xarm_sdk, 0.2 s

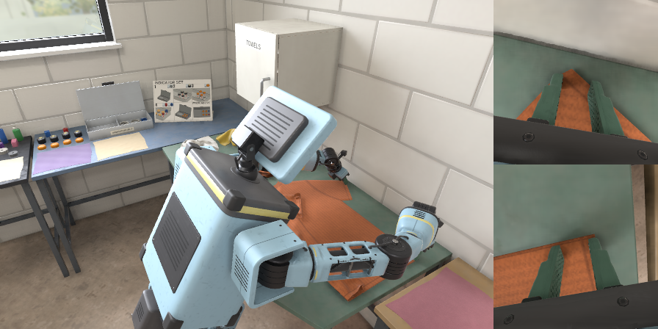R 696 -269 15, 10 -1 -99, 0 -100 1, 30. L 811 226 20, 57 0 -82, 0 -100 -1, 30. Base. Camera -259 -724 950, 40 75 -52, 88 -48 -1
right.set_servo_cartesian([696.4, -269.0, 15.4, 179.4, -5.9, -0.2])
right.set_gripper_position(232)
left.set_servo_cartesian([811.2, 226.1, 20.0, -179.5, -34.5, -0.5])
left.set_gripper_position(234)
base.move(0.0, 0.0, 0.0)

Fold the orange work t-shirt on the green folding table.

right.set_servo_cartesian([696.4, -268.2, 9.0, 179.4, -5.9, -0.2])
left.set_servo_cartesian([812.2, 226.8, 14.6, -179.4, -34.6, -0.5])
base.move(0.1, 0.0, 0.0)
